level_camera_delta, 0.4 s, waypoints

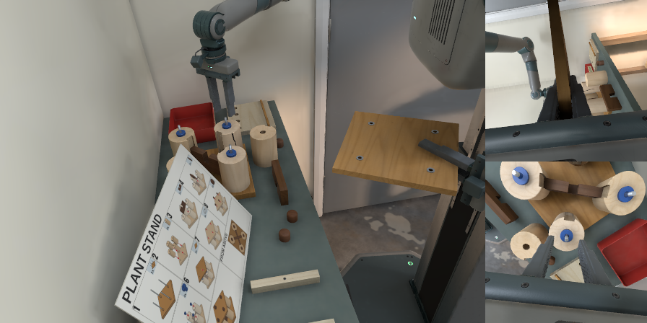R -124 569 963, 0 100 0, -79 0 61, 46. L 364 555 670, -53 0 84, 0 100 0, 15. Base. Camera 768, -7 63 77, 99 12 0

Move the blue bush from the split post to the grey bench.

R499551500500501500500 L500499500501500502485 B500500500
